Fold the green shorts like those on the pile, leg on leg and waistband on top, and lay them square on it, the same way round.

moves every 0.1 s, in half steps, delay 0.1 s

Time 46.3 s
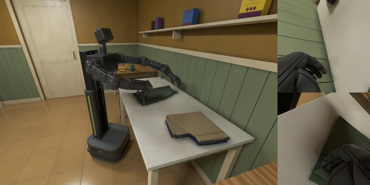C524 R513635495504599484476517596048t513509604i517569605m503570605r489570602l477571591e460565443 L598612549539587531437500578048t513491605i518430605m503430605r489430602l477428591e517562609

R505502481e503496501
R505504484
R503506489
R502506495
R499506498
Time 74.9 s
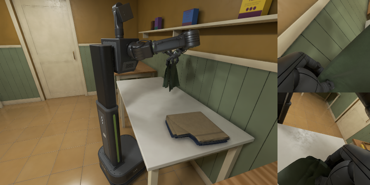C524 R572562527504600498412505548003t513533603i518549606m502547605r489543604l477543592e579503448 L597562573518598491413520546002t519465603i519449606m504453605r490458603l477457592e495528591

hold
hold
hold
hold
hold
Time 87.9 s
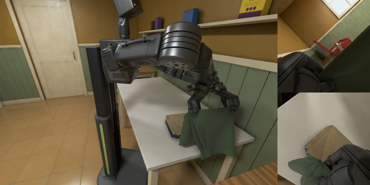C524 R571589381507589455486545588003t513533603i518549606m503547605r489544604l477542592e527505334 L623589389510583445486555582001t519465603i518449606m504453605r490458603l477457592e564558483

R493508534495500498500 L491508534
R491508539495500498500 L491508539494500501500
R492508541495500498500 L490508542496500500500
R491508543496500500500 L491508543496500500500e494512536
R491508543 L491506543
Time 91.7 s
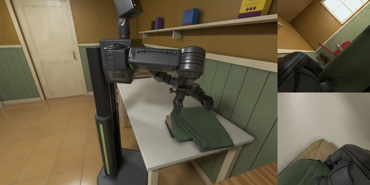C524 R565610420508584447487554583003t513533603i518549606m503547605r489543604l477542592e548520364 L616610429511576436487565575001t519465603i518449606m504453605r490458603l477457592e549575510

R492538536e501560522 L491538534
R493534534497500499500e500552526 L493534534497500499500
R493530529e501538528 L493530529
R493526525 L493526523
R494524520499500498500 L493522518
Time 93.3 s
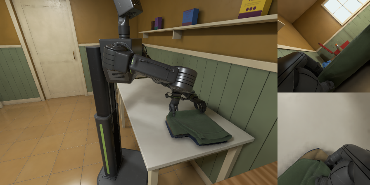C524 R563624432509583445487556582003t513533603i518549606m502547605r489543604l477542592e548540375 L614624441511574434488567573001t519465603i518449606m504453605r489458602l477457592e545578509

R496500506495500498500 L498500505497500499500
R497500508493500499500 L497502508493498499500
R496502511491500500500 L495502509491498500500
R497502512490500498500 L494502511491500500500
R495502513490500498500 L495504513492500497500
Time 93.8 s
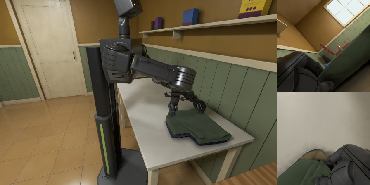C524 R563625434509580441488560579003t513533603i518549606m502547605r489543604l477542592e549540378 L614625442512571431488570570001t519465603i518449606m504453605r489458603l477457592e545578508

R495502513490500498500 L497502512492500497500
R496502511490500498500e498518525 L496504511492500497500
R496502511490500498500e495520518 L495502509493500499500
R496502506493500499500e495520513 L496500506494500501500
R497500503e497512508 L498500505
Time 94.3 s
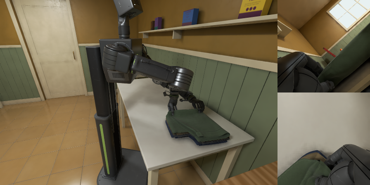C524 R562625436510575434488566574003t513533603i518549606m502547605r489543604l477542592e549543384 L613626445513567426489575566001t519465603i518449606m504453605r489458603l477457592e545578506

R496500502 L497500503
hold
hold
Rt504529484i499481491m501492496r501500499l500502501 Lt499474485i498521491m500507496r500499500l500498501
R498496501t501511495i500495497m501503499r500510500l498511502e497510497 L497496499499500498500t496492496i499507496m500497499r499489501l498491502
Rt500488501i501511499m501515500r500518500l499521501e495516493 L497494499t494515501i499491499m500485500r500481501l499480501
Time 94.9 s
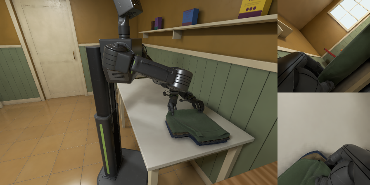C524 R562625437510574434488567573003t513533603i516549606m502548605r489545603l476544592e548544384 L613626445512566426489575565002t519465603i520449607m503452605r489456603l476455592e545578506

R498494501t500479501i501516499m501518500r500519499l501522499 L497492499t494523501i498485499r500480500l500481500
Rt500477501i500517499m500515500r501513498e494518496 Lt495524501i499484499m500485500r501488499
R497496499t500486500i500510500m500509500r501508499 L496494502t497521500i500491500m500492500r501493498l502493499
R497496499t500496500i500503500m500505500l500503499e493516494 Lt497518500i500498500m500496500l501495499
Rr500501500e494516496 L496498502t498517499
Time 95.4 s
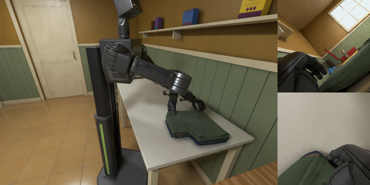C524 R562624437510574434489567573044t513511604i518567605m503568605r490567602l477567592e547547383 L613624446513565425489576564038t513483603i518432605m503433605r490434602l477434593e545579507

R498496501m500499500l500501500 L496498502t498516500
R498494501i500499500 L496498502503500501500t498515500
R499492503m500498500 L495498504
R498494505502500499500 L495498504t499513500
R498494505 L496498506
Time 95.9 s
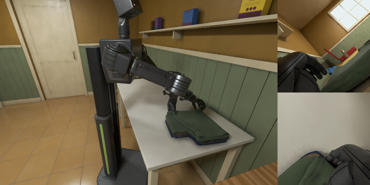C524 R562623437510574434489567573043t513511604i518567605m503567605r489567602l477569592e547549382 L613623446513566426489575565043t512489603i518433605m503433605r490433602l477431592e544579508

R498496505503500501500 L496498506502500499500
R496496506 L496498506t500511500
R495498509503500501500 L495500509503500501500
R495500513 L493502514503500501500t500509500
R496500517502500499500e493516510 L493502518t500508500
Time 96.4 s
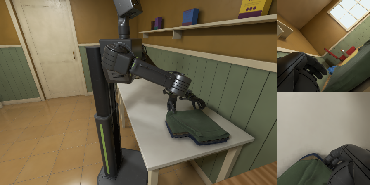C524 R562623439510575435488566575043t513512604i518567605m503567605r489567602l477569592e547549383 L613623448513567427489574566045t512491604i518433605m503433605r490433602l477431592e543579510

R494500522504500500500e491520510 L493502523t500506500
R493500525e490524513 L493498525502500499500t500499500
R493500525504500500500 L493498525t501492500e500492520
R492498526504500500500 L492496526503500501500t501492500
R491498530504500500500 L490496528503500501500
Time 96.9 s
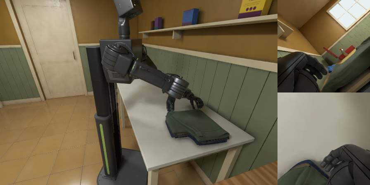C524 R561623445510577437488564576043t513512604i518567605m503567605r489567602l477569592e545553386 L612624453513568428489573567046t513492604i518433605m503433605r490433602l477431592e542579514

R491498534506500499500 L491498530
R490498537507500501500 L490498533504500500500
R490496537509500500500 L491496534504500500500
R491496530509500500500 L493494534507500501500
R491494524511500500500 L493494529507500501500
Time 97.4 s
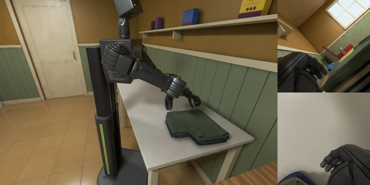C524 R559623453509580441488560579043t513512604i518567605m503567605r489567602l477569592e544554391 L611623461512570430488571569043t513489604i518433605m503433605r490433602l477431592e540577520

R490490513512502501500 L492492527507500501500
R487484506514504503500 L493488525509500500500
R483476501517506504500 L493480523512500501500
R480466498519508503500 L494472520514500503500
R476460495520510502500e504486455 L493468518514500503500
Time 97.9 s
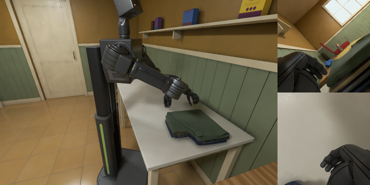C524 R557620456506586450489551586043t513512604i518567605m503567605r489567602l477569592e544554388 L610621467511575435487566574043t513489604i518433605m503433605r490433602l477431592e538575526

R473458494522512501500e510474452 L494466516514502503500
R473460492522512501500e505478452 L494466516514502503500
R470466491522512501500e498490451 L495466513514500503500
R470470487520512502500e490502448 L497466512514500503500
R470476481520512502500 L495468509514500503500
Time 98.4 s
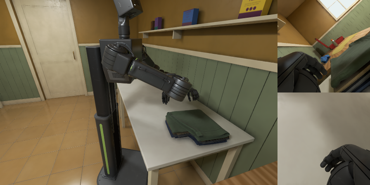C524 R551611455502594465497535594043t513512604i518567605m503567605r489567602l477569592e545551377 L609614472510583444486556581043t513489604i518433605m503433605r490433602l477431592e537570535

R470478472522512501500 L495468509514500503500
R471480463522512499500 L494468507514500503500
R469482455522512499500 L492470508513500501500e506468524
R469486450522512499500 L492472506513500501500
R470488447522512499500 L492472506512500501500
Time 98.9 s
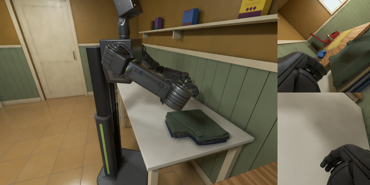C524 R545607449500598481506519598043t513512604i518567605m503567605r489567602l477569592e540553362 L608607474508588454485547587043t513489604i518433605m503433605r490433602l477431592e537563541

R473490448520512500500 L495472504512500501500
R474494450519510498500 L495474504510500502500
R476498450519510498500 L495476502510500502500
R478500449518510496500 L495478502510500502500
R479500446516510497500 L494480501510500502500
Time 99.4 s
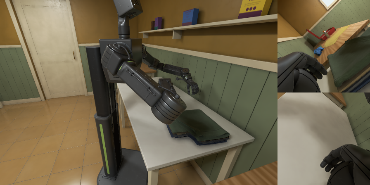C524 R539605438500600497515503599043t513512604i518567605m503567605r489567602l477569592e527555344 L607602476507592462484539591043t513489604i518433605m503433605r490433602l477431592e538557545

R480500445516508497500 L495480502510500502500
R481500443516508497500 L496480502509500500500
R483502442516508497500 L496480500507500501500
R484502444514508498500 L496482500507500501500
R489502461
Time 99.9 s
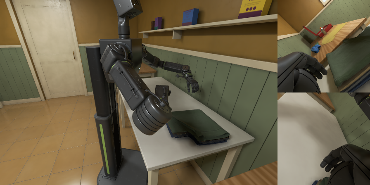C524 R536606426503599510521489597043t513512604i518567605m503567605r489567602l477569592e512553329 L607598476506595468484532593043t513489604i518433605m503433605r490433602l477431592e539554547

R494502481504502498500
hold
hold
hold
hold
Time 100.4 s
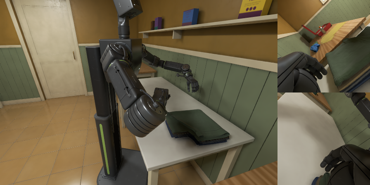C524 R535606422504599513523486596043t513512604i518567605m503567605r489567602l477569592e506551325 L607597476505595470484531594043t513489604i518433605m503433605r490433602l477431592e539553547

R497498499
L497498497
R497500499
hold
R497500499
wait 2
R493498490t500494500i500506500m500506500r500506500l500506500 L498494501t500506500i500494500m500494500r500494500l500494500
R489498479502500499500t500489500i500512500m500511500r500512500l500511498 L497492503t500511500i500488500m500488500r500488500l501492499
R486498467t500484500i500515500m500516500r500516500l500513496 L496488506502500499500t500516500i500484500m500484500r500487500l501490497
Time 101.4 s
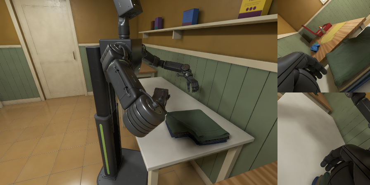C524 R534606421504599513523487596049t513509604i518570605m503570605r489570602l477574592e505550325 L606597476505595470484531594049t513491604i518430605m503430605r490429602l476427592e539553547

R483498462t500483499i500514500m500517500r500516500l501509496 L494486507t500517499i500486499m500483500r500484500l501490496
R479498457503500501500r500509500l500507497 L495482509503500501500m500489500r500490500
R477498453i500506499r500506500l499505497 L496482511503500501500i500495499r500494500l499494497
R478498449504500500500l499504498 L497482512r500497500l499495497
R476498445 L496480511504502500500
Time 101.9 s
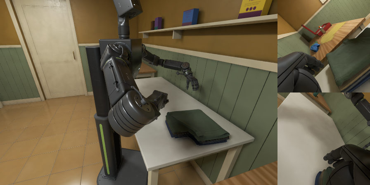C524 R530606412504599515523485596081t513490603i518588605m503589605r489589603l477585587e497544319 L606594478505596471484529594080t513511603i518412604m503411605r490411602l477416588e539551549

R475498443 L494480511l499496498
R473498444502500499500 L495480513504500500500
R473498444 L495480513
R476498445504500498500 L497480512503500501500
R477498447 L497480512
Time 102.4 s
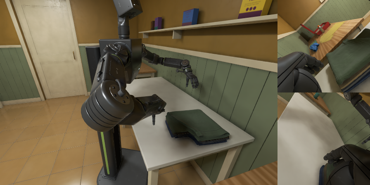C524 R525605399505598517523482596081t513490603i518588605m503589605r489590603l476588586e484536314 L605589481505596474484527595080t513511603i518411604m503411605r490410602l476412586e538548551

R478498449 L497480512503500501500
R477498453502498499500 L496482511
R479498457 L496484511502500499500
R484498463503500501500 L497486508502500499500
R486500469 L497488508
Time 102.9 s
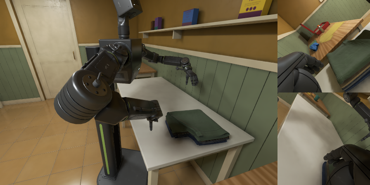C524 R520605388505598519522480595081t513490603i518588605m503589605r489590603l476588586e471529312 L605586484504597475484525595080t513511603i518411604m503411605r490410602l476412586e537545552

R491500480
hold
hold
hold
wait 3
R499500503 L498500501
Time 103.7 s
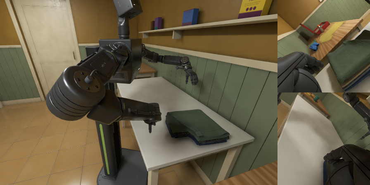C524 R519605385505598520523480595081t513490603i518588605m503589605r489590603l476588586e468527312 L605585484504597476484525596080t513511603i518411604m503411605r490410602l476412586e537544553

hold
hold
hold
hold
hold
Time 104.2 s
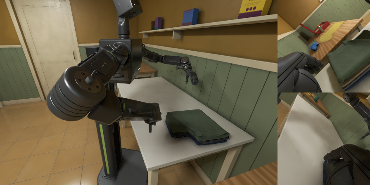C524 R519605385505598520523480595081t513490603i518588605m503589605r489590603l476588586e468527312 L605585485504597476484525596080t513511603i518411604m503411605r490410602l476412586e537544553

hold
hold
hold
hold
hold
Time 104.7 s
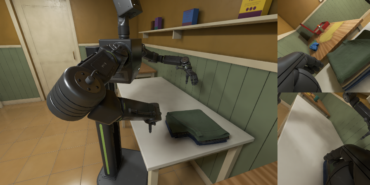C524 R519605385505598520523480595081t513490603i518588605m503589605r489590603l476588586e468527312 L605585485504597476484525596080t513511603i518411604m503411605r490410602l476412586e537544553

done
